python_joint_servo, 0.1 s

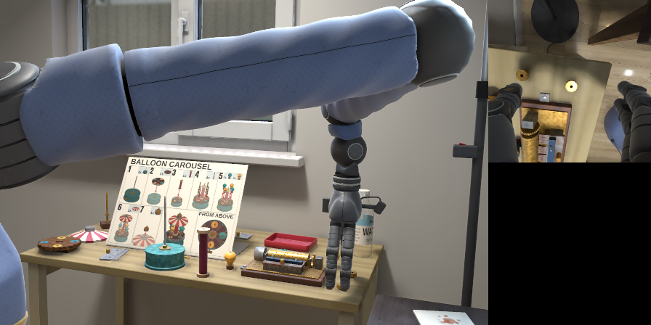R joints 115 56 -124 98 -74 11 -60, 758 -486 51, 1 1 -100, -99 -17 -1, 148, tips 0 -86 179, 15 84 180, -15 85 180. Torso joints 454. Camera -418 -803 446, 89 43 -14, 43 -90 2
arm.servo_j([2.001, 0.982, -2.172, 1.713, -1.294, 0.194, -1.051])
arm.gripper.move(0.148)
arm.move_thumb(0.000, -0.086, 0.179)
arm.move_index(0.015, 0.084, 0.180)
arm.move_middle(-0.015, 0.085, 0.180)
torso.move(0.454)

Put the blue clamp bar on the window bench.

arm.gripper.move(0.152)
arm.move_thumb(0.000, -0.093, 0.176)
arm.move_index(0.015, 0.090, 0.178)
arm.move_middle(-0.015, 0.091, 0.178)
